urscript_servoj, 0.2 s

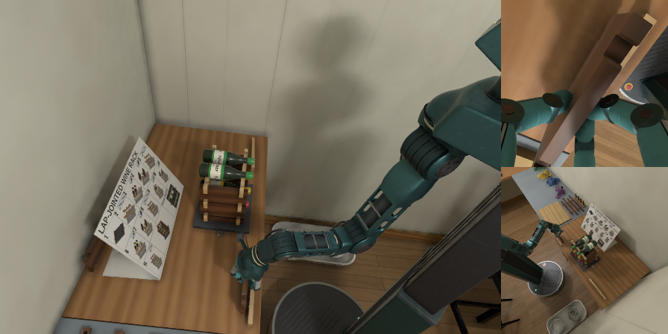R joints -65 6 104 -15 -73 -158, 271 347 79, 0 0 -100, -73 -68 0, 7, tips 0 -21 153, 6 3 148, -6 4 148. Torso joints 773. Base. Camera 18 706 1026, 47 -53 -71, -68 -73 10
servoj([-1.1326, 0.1070, 1.8200, -0.2548, -1.2724, -2.7606])
rq_move(244)
set_thumb([0.000, -0.021, 0.153])
set_index([0.006, 0.003, 0.148])
set_middle([-0.006, 0.004, 0.148])
set_torso([0.773])
set_base([0.000, 0.000, 0.0000])

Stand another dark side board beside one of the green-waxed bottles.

servoj([-1.1033, 0.1595, 1.9153, -0.2573, -1.4105, -2.7946])
rq_move(217)
set_thumb([0.000, 0.017, 0.128])
set_index([-0.015, -0.016, 0.127])
set_middle([0.014, -0.014, 0.128])
set_base([0.000, 0.000, 0.0002])
